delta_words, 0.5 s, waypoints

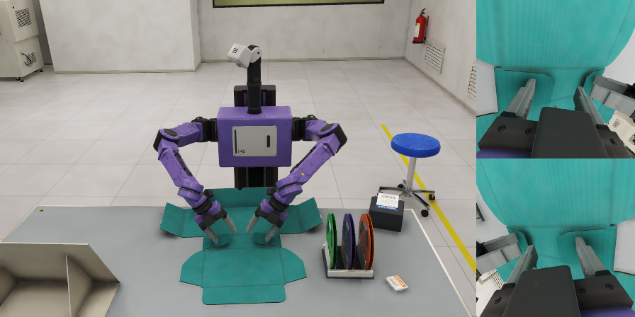R -76 901 1291, 52 85 -5, -85 52 -2, 70. L 45 901 1292, -52 85 -6, -85 -52 -1, 70. Base. Camera 1744, -1 42 91, 100 3 0

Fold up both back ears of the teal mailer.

R left 37 up 41 tipleft 24 close 29 L right 37 up 41 tipaway 1 tipright 24 close 29 B500500500
